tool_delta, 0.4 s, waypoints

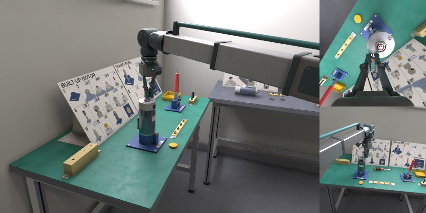R -39 288 915, 0 100 0, -90 0 -43, 8. Base. Camera 500, 1 35 94, 100 -2 0

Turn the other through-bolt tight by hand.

R505492500500500616499 B500500500
